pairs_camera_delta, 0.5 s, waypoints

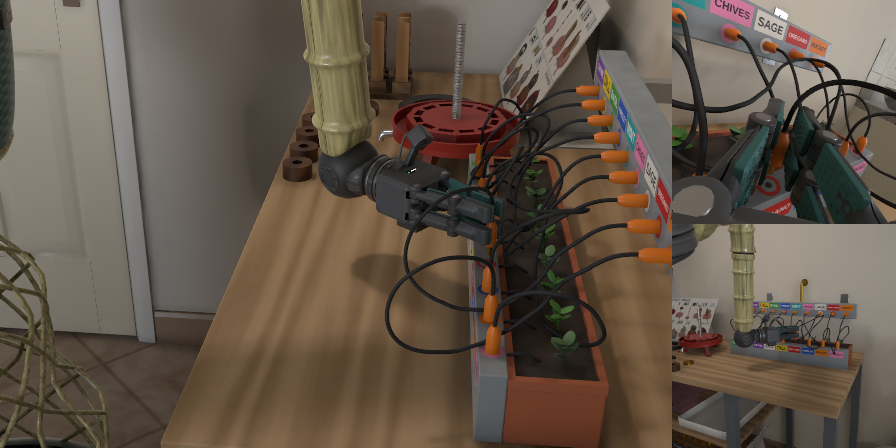R 182 -6 1126, 71 31 -63, -71 32 -63, 13. Base. Camera 642, 0 -89 -45

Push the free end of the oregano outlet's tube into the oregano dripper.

position x=-2 y=+8 z=+5 rotation rx=-0.3 ry=-0.5 rz=-0.1 grip=-6
